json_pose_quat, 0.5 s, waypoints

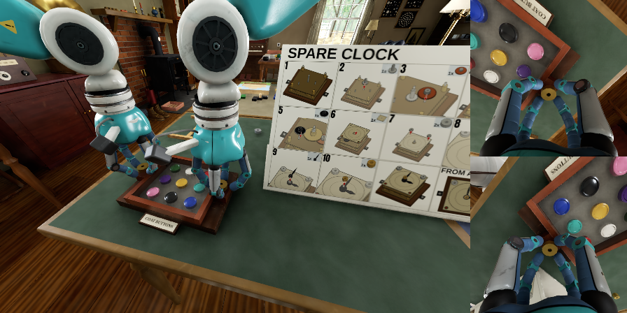R 368 -27 52, -1 -1 -100, 95 -30 -1, 28, tips 0 -20 123, 21 0 123, 0 21 123, -20 0 123. L 450 136 51, 0 0 -100, -79 61 0, 28, tips 0 21 123, 21 0 123, 0 -21 123, -20 0 122. Base. Head -10 37. Camera 162 -15 271, 79 -14 -60, -17 -98 0
{"right": {"position": [0.368, -0.027, 0.052], "rotation": [0.001, -0.806, -0.591, 0.005], "gripper": 0.028, "thumb": [0.000, -0.020, 0.123], "index": [0.021, 0.000, 0.123], "middle": [0.000, 0.021, 0.123], "ring": [-0.020, 0.000, 0.123]}, "left": {"position": [0.450, 0.136, 0.051], "rotation": [0.000, -0.442, 0.897, 0.002], "gripper": 0.028, "thumb": [0.000, 0.021, 0.123], "index": [0.021, 0.000, 0.123], "middle": [0.000, -0.021, 0.123], "ring": [-0.020, 0.000, 0.122]}, "base": [0.000, 0.000, 0.000], "head": [-0.175, 0.646]}

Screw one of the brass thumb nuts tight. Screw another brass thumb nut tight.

{"right": {"position": [0.369, -0.026, 0.052], "rotation": [0.002, -0.393, -0.920, 0.003], "gripper": 0.037, "thumb": [0.000, -0.025, 0.123], "index": [0.026, 0.000, 0.123], "middle": [0.000, 0.025, 0.123], "ring": [-0.026, 0.000, 0.123]}, "left": {"position": [0.450, 0.137, 0.051], "rotation": [0.002, -0.831, 0.556, 0.002], "gripper": 0.037, "thumb": [0.000, 0.026, 0.123], "index": [0.025, 0.000, 0.123], "middle": [0.000, -0.025, 0.123], "ring": [-0.025, 0.000, 0.123]}}
